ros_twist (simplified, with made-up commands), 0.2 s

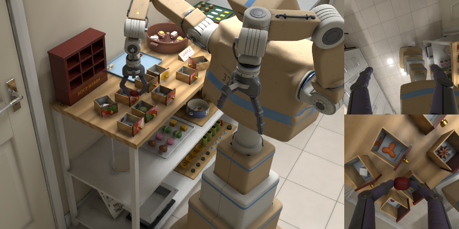R 240 -451 92, -1 -1 -100, -80 61 0, 31, tips 0 -24 146, 0 24 146. L 364 186 418, 0 0 -100, 0 -100 0, 126, tips 0 75 146, 0 -74 147. Base. Camera 1153 721 1158, -55 -56 -62, -73 68 4

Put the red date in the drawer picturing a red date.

right_twist: {linear: {x: 0.179, y: 0.165, z: -0.001}, angular: {x: -0.01, y: 0.01, z: 0.27}}
right_gripper: {position: 0.016}
right_thumb: {thumb_x: 0.000, thumb_y: 0.000, thumb_z: 0.000}
right_index: {index_x: 0.000, index_y: 0.000, index_z: 0.000}
left_twist: {linear: {x: 0.000, y: 0.002, z: 0.000}, angular: {x: 0.00, y: 0.00, z: 0.00}}
left_gripper: {position: 0.126}
left_thumb: {thumb_x: 0.000, thumb_y: 0.000, thumb_z: 0.000}
left_index: {index_x: 0.000, index_y: 0.000, index_z: 0.000}
cmd_vel: {linear: {x: 0.000, y: 0.000}, angular: {z: 0.00}}
